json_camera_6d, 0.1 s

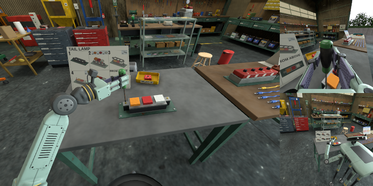R -84 -68 504, 69 -42 59, 72 45 -53, 32. Base. Head -7 40. Camera 497, 0 -76 -64
{"arm": {"position": [-0.084, -0.068, 0.504], "rotation": [0.043, -0.791, -0.611, 0.720, 0.448, -0.529], "gripper": 0.032}, "base": [0.000, 0.000, 0.000], "head": [-0.115, 0.700]}

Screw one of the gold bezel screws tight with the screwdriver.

{"arm": {"position": [-0.084, -0.063, 0.507], "rotation": [0.052, -0.801, -0.596, 0.720, 0.444, -0.533], "gripper": 0.026}, "base": [0.000, 0.000, 0.000], "head": [-0.114, 0.700]}
